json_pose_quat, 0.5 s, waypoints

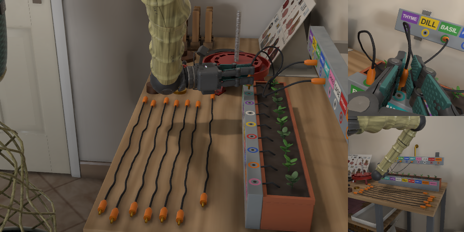R 850 -70 145, 100 3 0, 3 -100 0, 13. Base. Camera 494 -1295 642, 11 89 -45, 99 -12 0
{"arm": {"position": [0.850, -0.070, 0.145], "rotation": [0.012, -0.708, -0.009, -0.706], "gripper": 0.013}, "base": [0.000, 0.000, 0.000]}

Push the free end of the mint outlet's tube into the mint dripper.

{"arm": {"position": [0.851, -0.073, 0.133], "rotation": [0.009, -0.708, -0.012, -0.706], "gripper": 0.000}}
